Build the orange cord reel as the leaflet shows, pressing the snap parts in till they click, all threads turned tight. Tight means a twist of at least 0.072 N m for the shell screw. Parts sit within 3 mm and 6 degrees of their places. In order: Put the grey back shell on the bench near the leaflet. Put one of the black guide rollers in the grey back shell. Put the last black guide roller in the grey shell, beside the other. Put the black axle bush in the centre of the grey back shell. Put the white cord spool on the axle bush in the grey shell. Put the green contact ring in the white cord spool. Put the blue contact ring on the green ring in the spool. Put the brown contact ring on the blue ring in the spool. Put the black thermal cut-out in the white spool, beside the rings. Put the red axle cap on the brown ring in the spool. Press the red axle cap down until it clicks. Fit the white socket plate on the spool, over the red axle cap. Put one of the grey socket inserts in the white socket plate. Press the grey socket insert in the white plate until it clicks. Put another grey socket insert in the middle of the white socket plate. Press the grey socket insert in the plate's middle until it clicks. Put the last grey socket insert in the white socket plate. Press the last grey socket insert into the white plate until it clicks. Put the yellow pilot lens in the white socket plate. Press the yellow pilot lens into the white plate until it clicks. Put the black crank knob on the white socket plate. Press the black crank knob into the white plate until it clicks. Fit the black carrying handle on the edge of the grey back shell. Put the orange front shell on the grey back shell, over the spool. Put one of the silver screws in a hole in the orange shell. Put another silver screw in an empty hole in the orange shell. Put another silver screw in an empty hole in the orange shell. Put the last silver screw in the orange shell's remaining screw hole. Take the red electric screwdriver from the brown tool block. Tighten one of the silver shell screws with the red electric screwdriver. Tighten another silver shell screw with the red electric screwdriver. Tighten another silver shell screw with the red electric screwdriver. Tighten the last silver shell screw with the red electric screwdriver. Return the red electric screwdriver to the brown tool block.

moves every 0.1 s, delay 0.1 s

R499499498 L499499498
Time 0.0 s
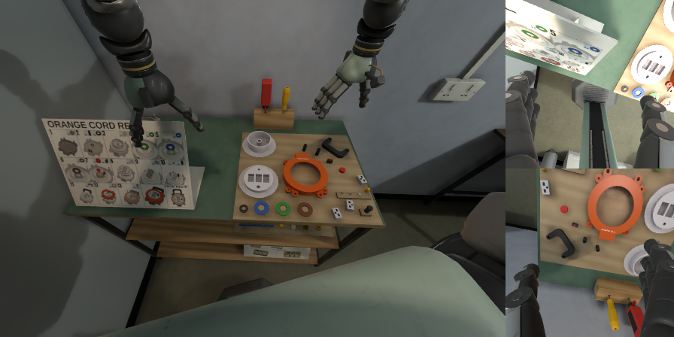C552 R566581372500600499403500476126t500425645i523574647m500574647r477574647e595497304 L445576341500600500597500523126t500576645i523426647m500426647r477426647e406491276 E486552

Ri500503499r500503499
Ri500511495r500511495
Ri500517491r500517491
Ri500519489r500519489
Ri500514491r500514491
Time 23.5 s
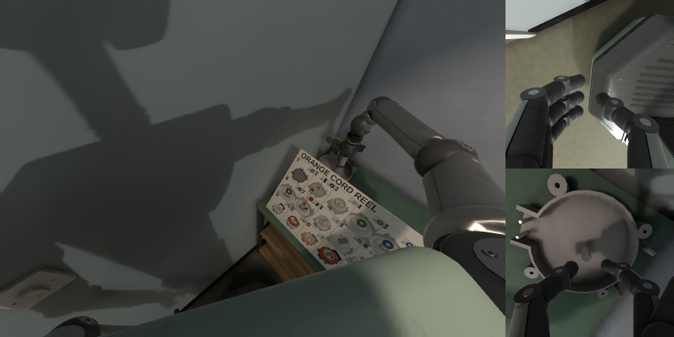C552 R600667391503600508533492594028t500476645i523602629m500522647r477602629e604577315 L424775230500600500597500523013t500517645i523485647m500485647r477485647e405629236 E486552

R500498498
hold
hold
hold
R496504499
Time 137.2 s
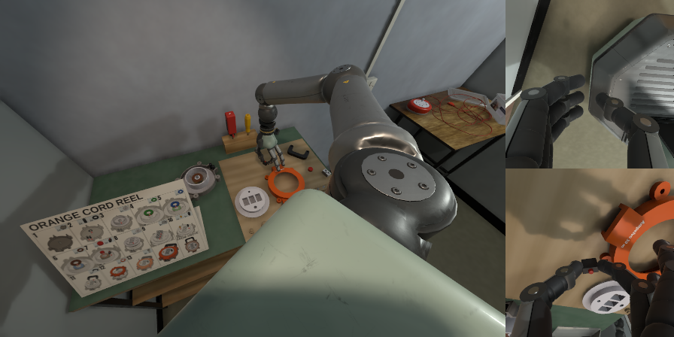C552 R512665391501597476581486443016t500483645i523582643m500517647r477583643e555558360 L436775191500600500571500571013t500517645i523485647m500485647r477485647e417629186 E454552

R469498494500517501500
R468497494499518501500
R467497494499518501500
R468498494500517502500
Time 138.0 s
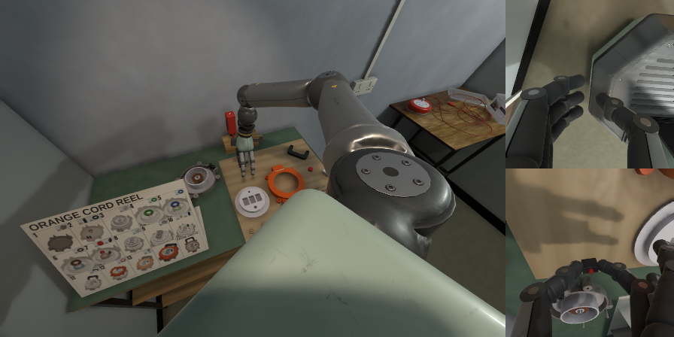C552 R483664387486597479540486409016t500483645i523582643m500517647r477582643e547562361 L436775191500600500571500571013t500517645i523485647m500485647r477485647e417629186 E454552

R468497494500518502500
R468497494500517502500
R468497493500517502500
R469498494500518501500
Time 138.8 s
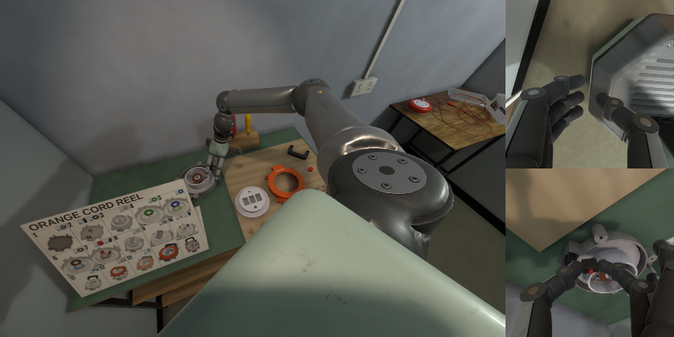C552 R454663383473596491487487402016t500483645i523582643m500517647r477582643e538567361 L436775191500600500571500571013t500517645i523485647m500485647r477485647e417629186 E454552

R468500494501517501500
R468502494501518502500
R469504494501518502500
R472509494501517501500
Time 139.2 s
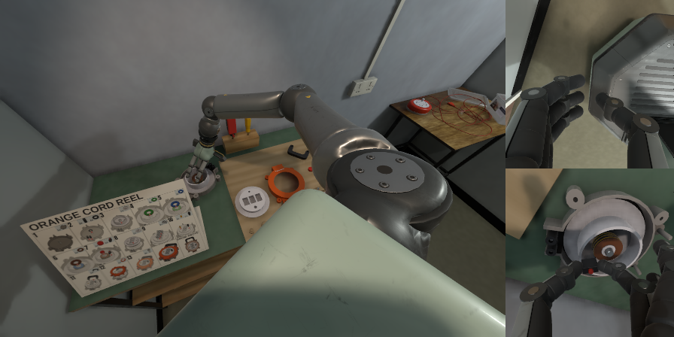C552 R440663381470595499462487408016t500483645i523582643m500517647r477582643e530570360 L436775191500600500571500571013t500517645i523485647m500485647r477485647e417629186 E454552

R475514495501516501500
R484515496501513501500
R493515497501510501500
R498508499501506501500e494503498
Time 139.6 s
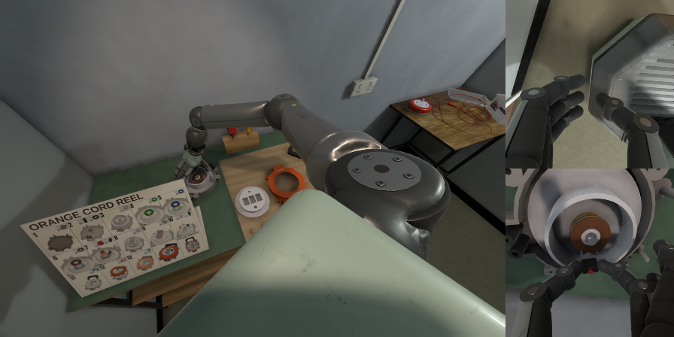C552 R429669379469595508441487420016t500483645i523582643m500517647r477582643e521576358 L436775191500600500571500571013t500517645i523485647m500485647r477485647e417629186 E454552

hold
hold
hold
hold
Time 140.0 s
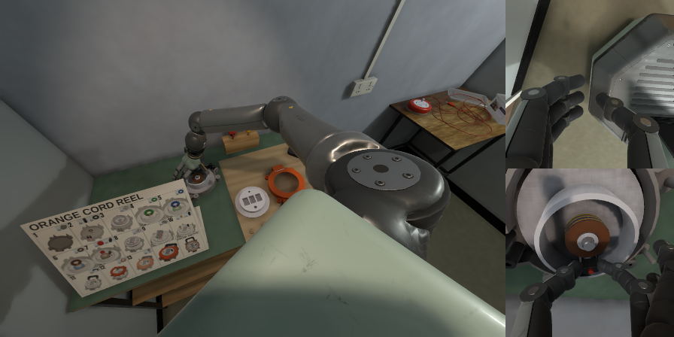C552 R428671379469595510437488423016t500483645i523582643m500517647r477582643e519576357 L436775191500600500571500571013t500517645i523485647m500485647r477485647e417629186 E454552

hold
R502499499
hold
R501499500
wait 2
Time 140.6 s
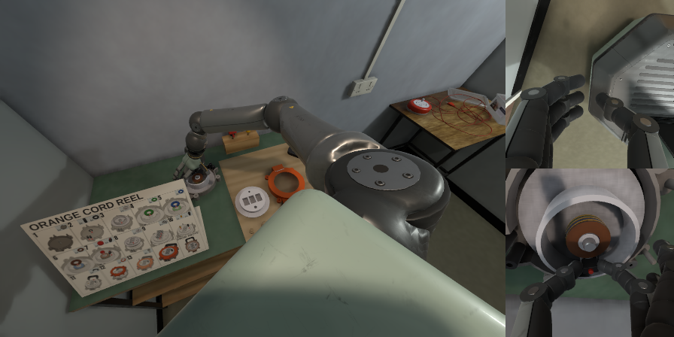C552 R429671379469595510437488423016t500483645i523582643m500517647r477582643e520576357 L436775191500600500571500571013t500517645i523485647m500485647r477485647e417629186 E454552

hold
R500500498
R500501497
hold
R501500499
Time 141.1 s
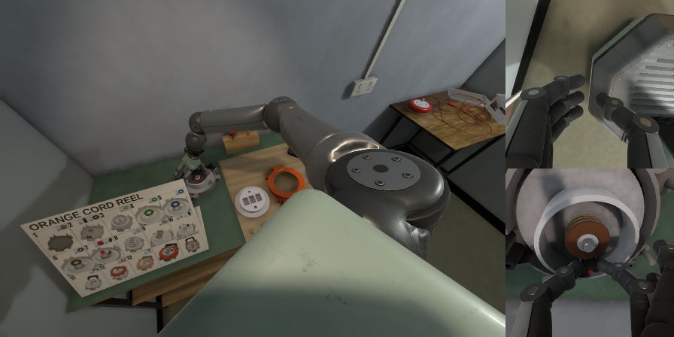C552 R428672379469595510437488423016t500483645i523582643m500517647r477582643e520577357 L436775191500600500571500571013t500517645i523485647m500485647r477485647e417629186 E454552

hold
hold
R501499499500499500500
R501500500
R501501500
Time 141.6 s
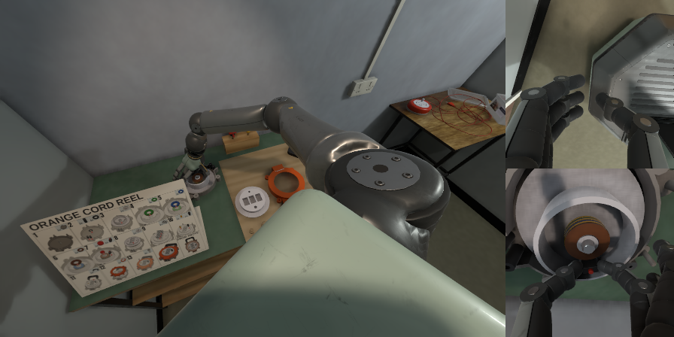C552 R429672379469595510438488423016t500483645i523582643m500517647r477582643e520577357 L436775191500600500571500571013t500517645i523485647m500485647r477485647e417629186 E454552

R501502499
R501502499
R502501498
hold
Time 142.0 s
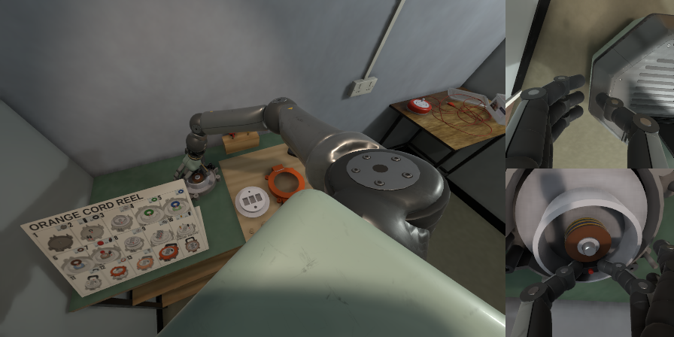C552 R429673379469595510438488422016t500483645i523582643m500517647r477582643e519577357 L436775191500600500571500571013t500517645i523485647m500485647r477485647e417629186 E454552

hold
hold
Rt500503499m500495498
Rt500501500m500499500
Rt500499500m500501500
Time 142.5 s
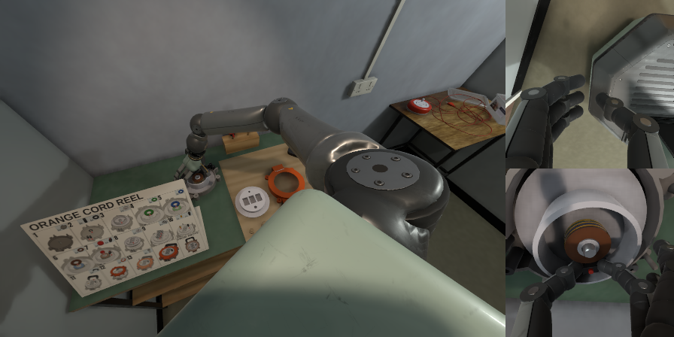C552 R429673379469595510438488423016t500483645i523582643m500517647r477582643e520577357 L436775191500600500571500571013t500517645i523485647m500485647r477485647e417629186 E454552

hold
Rt500498500m500501500
Rt500498500
Rt500496500m500502500
